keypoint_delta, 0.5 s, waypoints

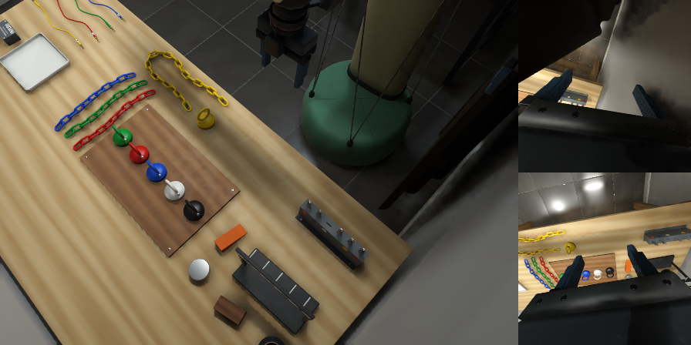R 25 627 503, -6 100 -7, 76 0 -65, 78. L 456 577 376, 0 100 0, 77 0 -64, 110. Camera 927, -3 92 40, 100 4 0

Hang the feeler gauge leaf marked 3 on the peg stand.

R576572433483489444441489475 L483490485499501499499500499
